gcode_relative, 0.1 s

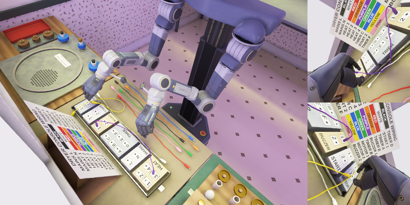R 602 -237 101, 14 -38 -92, 95 32 1, 10, tips 15 29 125, 15 64 126, 7 43 74, -10 40 66, -21 39 59. L 548 130 138, 4 40 -92, -100 3 -3, 11, tips 15 -29 125, 15 -65 126, 7 -44 75, -10 -40 66, -21 -39 59. Base. Camera 883 437 920, -47 -41 -78, -71 70 7

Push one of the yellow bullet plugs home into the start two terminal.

T1 G91 G1 X-1.6 Y2.1 Z-1.2 A-3.5 B-1.4 C1.5 S10.1
T2 G91 G1 X-5.2 Y18.6 Z-1.7 A3.3 B0.0 C-0.7 S11.0
